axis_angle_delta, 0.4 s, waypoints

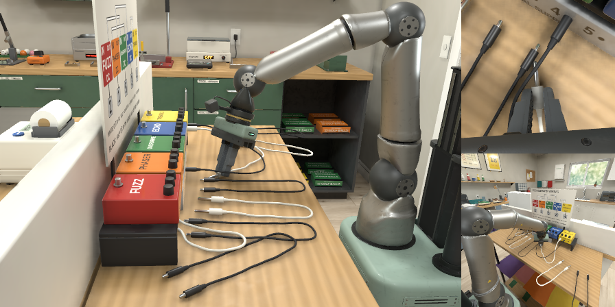R 480 15 17, 27 20 -94, 60 -80 0, 12. Camera 536 941 409, -7 -93 -35, -100 7 3

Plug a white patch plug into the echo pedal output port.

position: -0.6 -1.8 2.5; rotation: -0.11 -0.08 -0.99 0.8; gripper: 0.0
